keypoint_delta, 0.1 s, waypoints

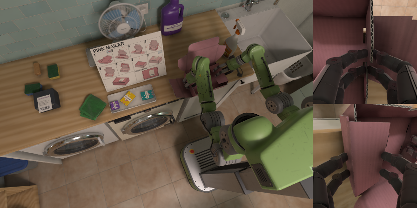R 436 1054 637, -51 86 -3, -80 -49 -35, 59, tips 18 -37 147, 18 37 147, -18 37 146, -18 -37 147. L 242 1086 564, -5 100 3, -94 -4 -34, 0, tips 19 14 145, 18 -1 143, -18 -4 144, -18 10 145. Base. Camera 2021, 2 93 36, 100 -2 0

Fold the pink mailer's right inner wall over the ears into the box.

R500501500487492494512506505t500509499i500479495m500500500r500506500 L500506500500501500500501499t500496498i500506497m500510495r500489495 B500500500
